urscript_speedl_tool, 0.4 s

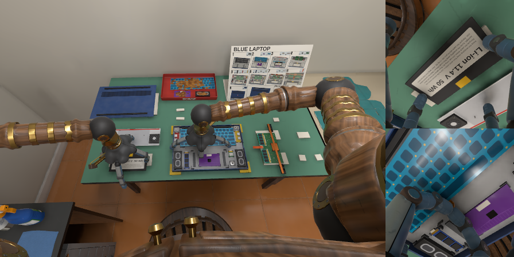R 38 802 385, 2 100 3, 3 3 -100, 0, tips 0 -7 161, 140 0 161, 0 8 161, -139 0 161. L -298 785 311, 0 100 1, -100 0 -3, 143, tips 0 83 180, 116 0 177, 0 -80 179, -116 0 177. Base. Head -10 58. Camera 816, 0 85 53, 100 0 0

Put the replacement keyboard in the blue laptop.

speedl(in_tool([0.000, 0.003, 0.007, 0.01, 0.00, 0.00]), a=5) # right
rq_move(255) # right
set_thumb([0.000, 0.000, 0.000]) # right
set_index([0.000, 0.000, 0.000]) # right
set_middle([0.000, 0.000, 0.000]) # right
set_ring([-0.003, 0.000, -0.002]) # right
speedl(in_tool([0.000, 0.000, 0.000, 0.00, 0.00, 0.00]), a=5) # left
rq_move(89) # left
set_thumb([0.000, 0.000, 0.000]) # left
set_index([0.000, 0.000, 0.000]) # left
set_middle([0.000, 0.000, 0.000]) # left
set_ring([0.000, 0.000, 0.000]) # left
set_base([0.000, 0.000, 0.000])
set_head([0.00, 0.00])
